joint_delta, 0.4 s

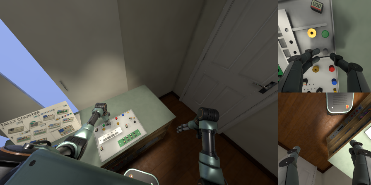R joints 9 5 106 5 -115 -88, 452 -260 1014, 0 0 -100, 0 100 0, 126, tips 0 -75 146, 12 74 147, -12 74 147. L joints 13 20 63 20 -78 -156, 466 403 834, 0 0 -100, 84 55 0, 25, tips 0 22 145, 12 -20 147, -12 -21 147. Torso joints 902. Base. Head 14 46. Camera 132 19 1664, 67 16 -72, 23 -97 0

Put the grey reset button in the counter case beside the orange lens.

R500500500501500500500 L510492477493512474501t500500500i500500500m500500500 B500500500
